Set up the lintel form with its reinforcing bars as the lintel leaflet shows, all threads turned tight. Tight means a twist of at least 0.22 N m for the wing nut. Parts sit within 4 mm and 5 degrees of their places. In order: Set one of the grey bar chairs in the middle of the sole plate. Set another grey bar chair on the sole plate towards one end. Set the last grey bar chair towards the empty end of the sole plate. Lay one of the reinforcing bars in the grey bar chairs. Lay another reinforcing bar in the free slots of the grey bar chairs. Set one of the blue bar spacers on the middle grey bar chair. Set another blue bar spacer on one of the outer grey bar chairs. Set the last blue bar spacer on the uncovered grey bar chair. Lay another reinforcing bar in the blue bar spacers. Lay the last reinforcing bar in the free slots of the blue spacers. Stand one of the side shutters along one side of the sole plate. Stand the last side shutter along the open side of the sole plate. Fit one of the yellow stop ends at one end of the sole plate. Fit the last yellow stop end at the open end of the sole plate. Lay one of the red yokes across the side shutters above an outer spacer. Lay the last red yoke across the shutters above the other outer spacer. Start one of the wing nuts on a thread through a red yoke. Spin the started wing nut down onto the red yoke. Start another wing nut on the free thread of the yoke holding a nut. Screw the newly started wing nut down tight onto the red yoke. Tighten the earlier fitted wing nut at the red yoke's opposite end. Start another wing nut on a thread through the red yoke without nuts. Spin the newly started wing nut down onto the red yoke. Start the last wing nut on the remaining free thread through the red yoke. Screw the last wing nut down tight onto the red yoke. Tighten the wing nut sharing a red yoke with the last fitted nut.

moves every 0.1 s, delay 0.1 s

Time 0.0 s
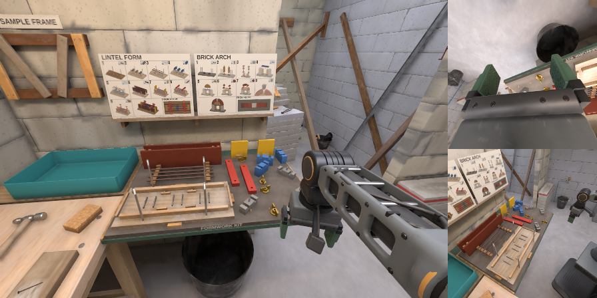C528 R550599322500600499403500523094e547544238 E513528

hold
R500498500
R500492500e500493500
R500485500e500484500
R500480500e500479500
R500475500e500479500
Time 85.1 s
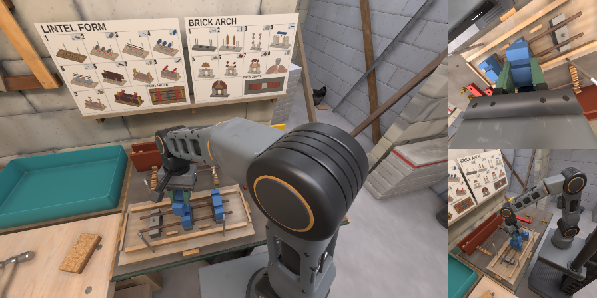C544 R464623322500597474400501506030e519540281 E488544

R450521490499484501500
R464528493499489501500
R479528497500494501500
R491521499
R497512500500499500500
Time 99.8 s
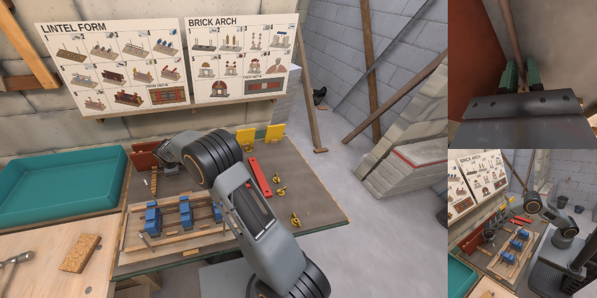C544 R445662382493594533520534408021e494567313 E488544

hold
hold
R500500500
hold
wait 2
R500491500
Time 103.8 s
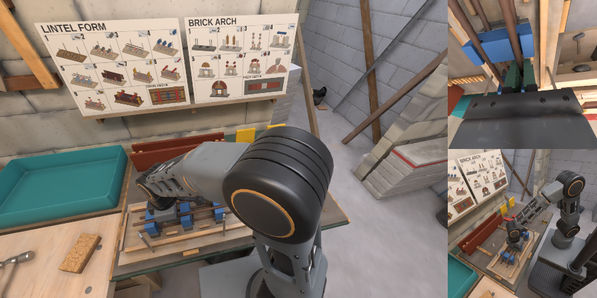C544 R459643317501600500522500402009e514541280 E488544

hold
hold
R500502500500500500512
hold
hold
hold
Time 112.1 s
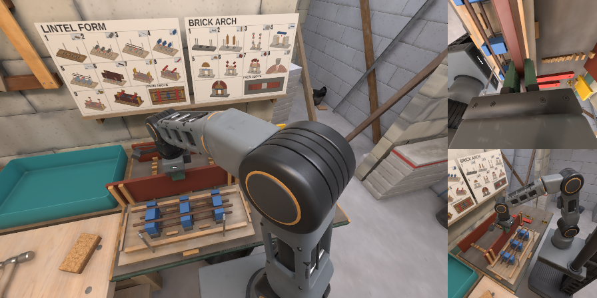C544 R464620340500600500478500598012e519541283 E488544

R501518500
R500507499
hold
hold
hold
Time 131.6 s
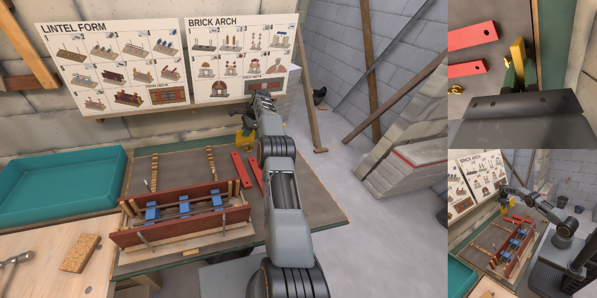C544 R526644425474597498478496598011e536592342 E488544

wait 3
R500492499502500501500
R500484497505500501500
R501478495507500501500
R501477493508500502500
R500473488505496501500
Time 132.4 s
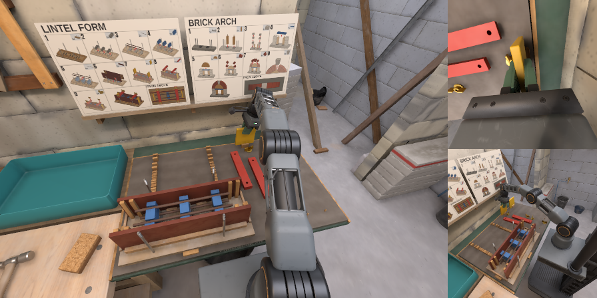C544 R526638424473596506479488597011e536578336 E488544

R497467480501491500500
R493467465498483499500
R491470451497476499500
R490475441497472499500
R490480439497470498500
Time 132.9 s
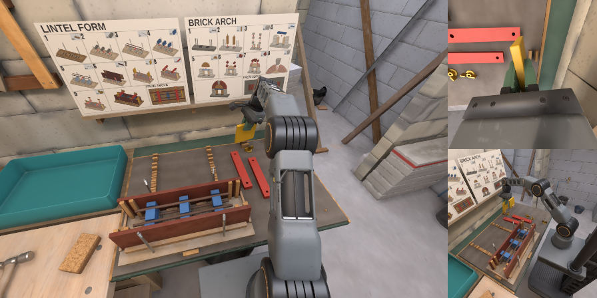C544 R523621406472596499452487587011e535559321 E488544

R489482438496469498500
R490482439497469497500
R490482439497469497500
R490481439497470497500
R490481439498469497500
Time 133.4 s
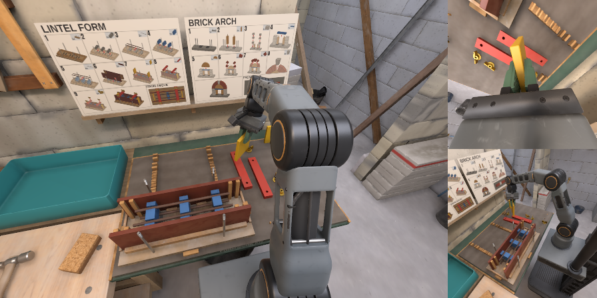C544 R518612372483597481412494547011e531543297 E488544

R491482440498469497500
R491483440498470497500
R491486443499471497500
R493495453499476497500
R495505464499482498500
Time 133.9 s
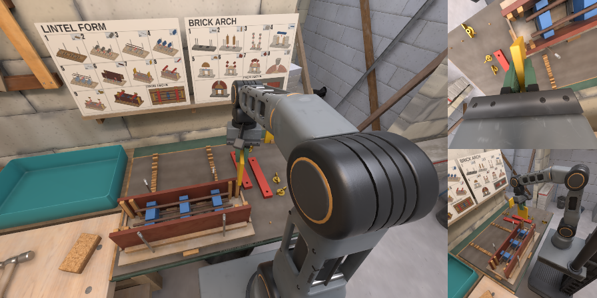C544 R513604343499597475400499498011e532538275 E488544

R497512480499489499500
R499513492
R500509499
hold
hold
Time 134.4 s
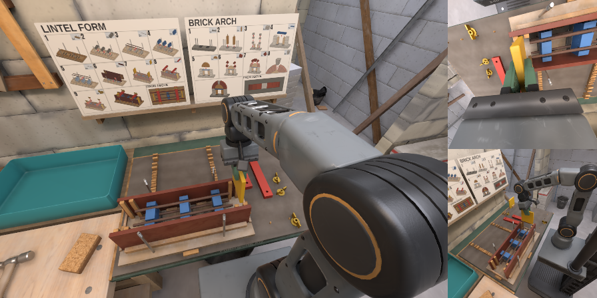C544 R512608333506596474402501480011e534537268 E488544

hold
R500500500500499500500
hold
hold
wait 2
R500504501
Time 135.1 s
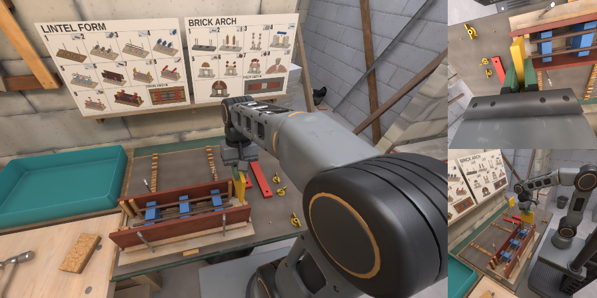C544 R512608333506596474402501479011e534537268 E488544

R500508501
R501509500
R501507500
R500506500
R500505500
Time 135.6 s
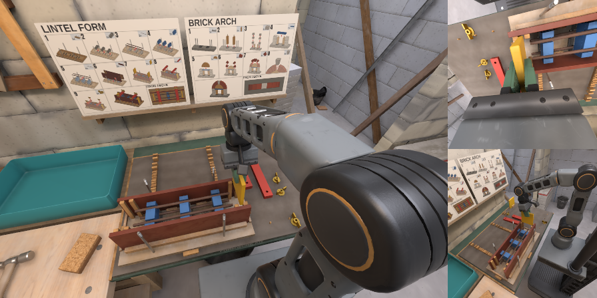C544 R512612333506597474402500479011e533538269 E488544

R500503500
hold
hold
hold
R500509500
R500519500
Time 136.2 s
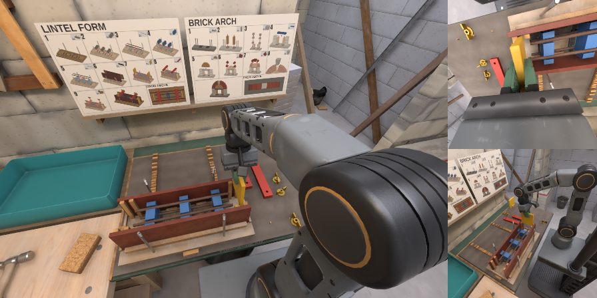C544 R512615333506597474402501479011e533538270 E488544

R500526500
R500530500
R500533500
R500533500
R500529500
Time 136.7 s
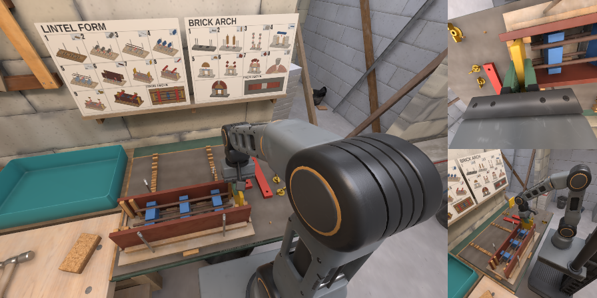C544 R512630333506596474402501479011e531538276 E488544

R500524500
R501516500
R501509500
R500504500
hold
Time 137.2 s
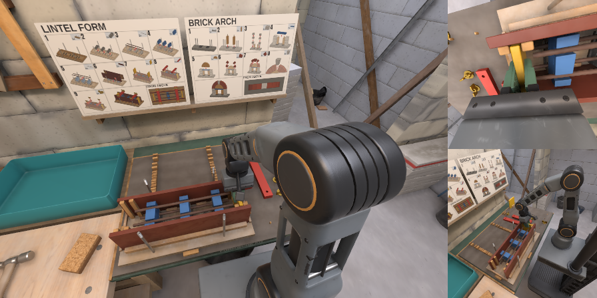C544 R512640333506596474402500479011e529539282 E488544

hold
R500501500500500501515
hold
R500501500500501500500
hold
R500499500500500500500
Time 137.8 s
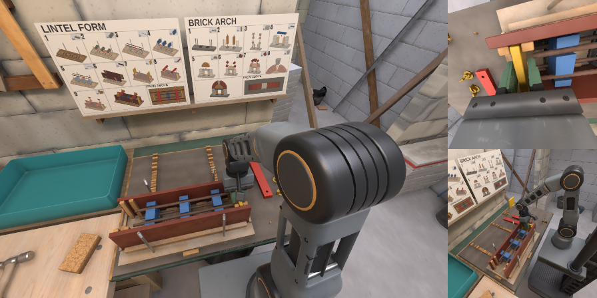C544 R512640333505596474402500480026e529539282 E488544

hold
hold
hold
R500490500
R500478501
R503470506499497500500
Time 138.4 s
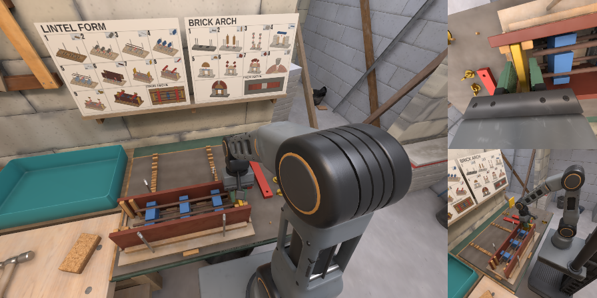C544 R512635333505597474402500480026e530539280 E488544

R509468514498493499500
R518476529496486498500
R527486543494479497515
R532496552493476496500
R534502555494475495500
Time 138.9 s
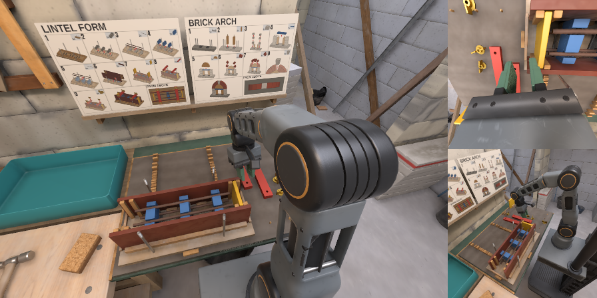C544 R523624351517594470412500453030e529541290 E488544

R535504556495474494500
R535504556495473494500
R535504557495473493500
R535504556496474493500
R535505557497474493500
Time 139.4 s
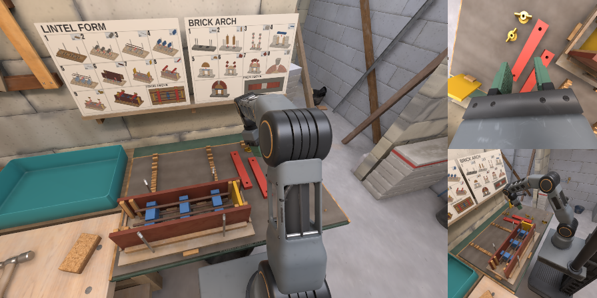C544 R542625381540588474444501417041e529554314 E488544

R535505558498473492500
R534504558499473492500
R534504559499473492500
R534504559500474491500
R532504557501474492500
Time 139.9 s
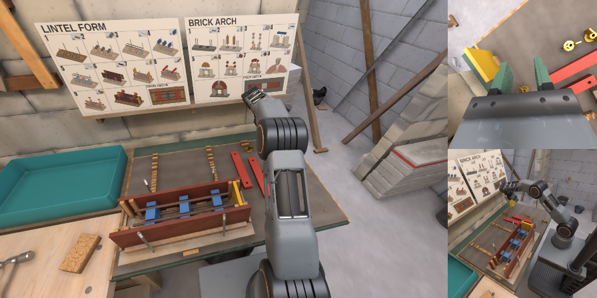C544 R560627412560580496490503401041e532571331 E488544

R529505551501476493500
R524506544502480494500
R516508530502487495500
R508510516501492497500
R503507507
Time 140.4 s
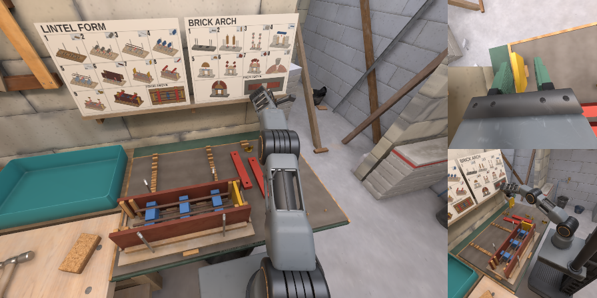C544 R571630431565575515519504402041e535584339 E488544

hold
hold
hold
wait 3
R499510502
R498520505501500500500
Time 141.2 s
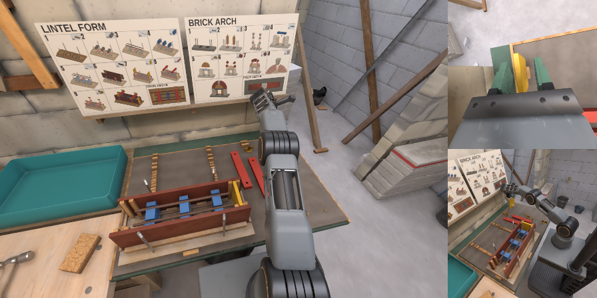C544 R571631432565574517521504402041e536587340 E488544

R498522506
R499517505
R499509503
hold
R500500500
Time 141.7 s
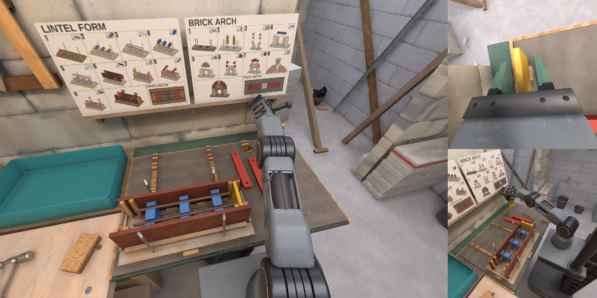C544 R571640434565574517521504402041e535592342 E488544

R500500500500500500460
hold
hold
hold
hold
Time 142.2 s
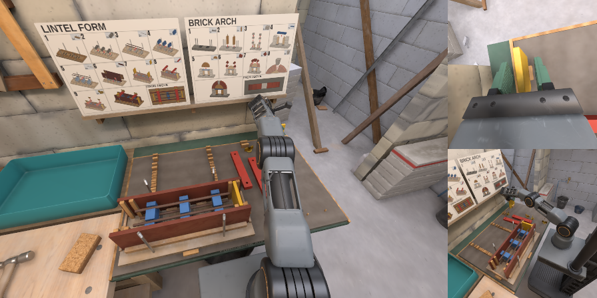C544 R571640435565574517521504402034e535592342 E488544

hold
hold
hold
hold
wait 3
R501492498502500501500
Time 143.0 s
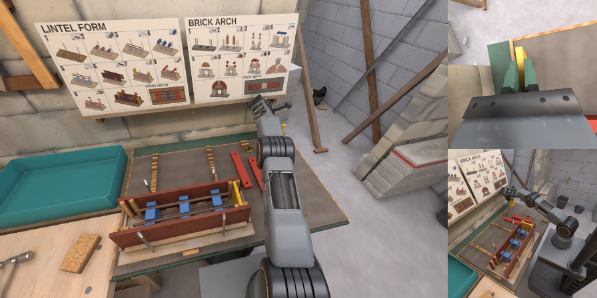C544 R571640434565574517521504402011e535592342 E488544

R501484496504500501500
R501479493507500501500
R501478492508500502500
R500471491505501502500
R499465489501502501500
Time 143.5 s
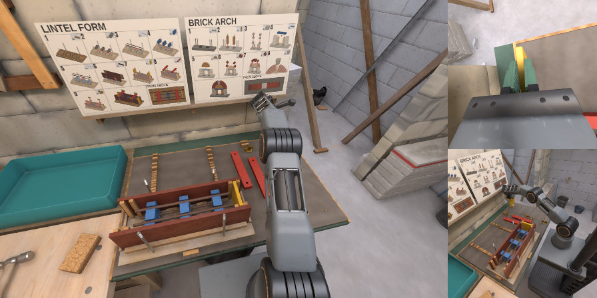C544 R571631431563573525521515403011e536577335 E488544

R495462480499504500500
R492461468499506500500
R488465456499509500500
R485472447499512500500
R482481442498513500500
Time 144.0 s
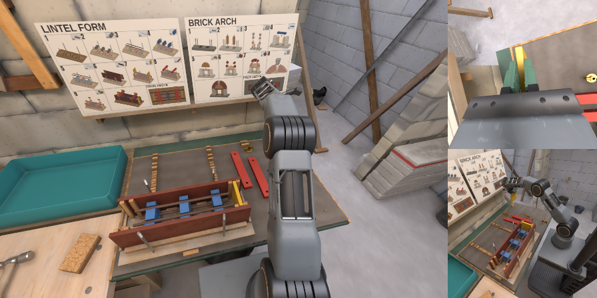C544 R568613418565574519512515402011e534563325 E488544

R480487440498514500500
R477492439498516500500
R474495440498516500500
R470497442497517500500
R467498443497517501500
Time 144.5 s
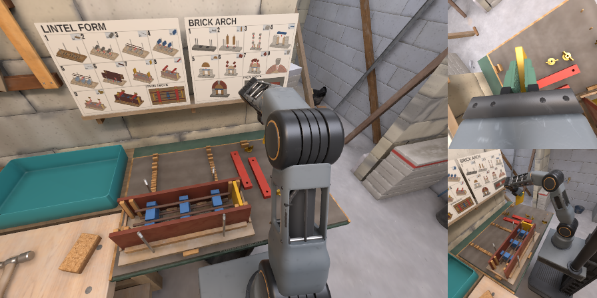C544 R556606386568574500486513402011e530547304 E488544

R463498446498518501500
R460498449498518501500
R455498452497518501500
R451498454497518501500
R448498458498518501500
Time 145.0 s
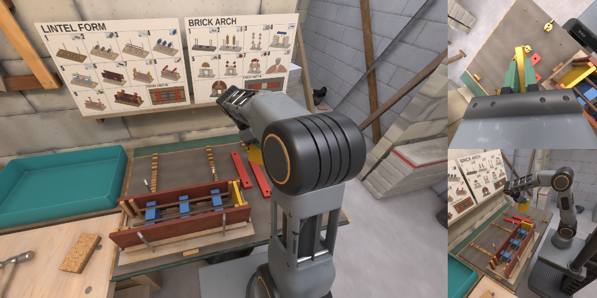C544 R532604355562574474453509412011e526541290 E488544

R446498462498518501500
R444498466498517502500
R442498468498517502500
R440498471498516501500
R438499474498516501500
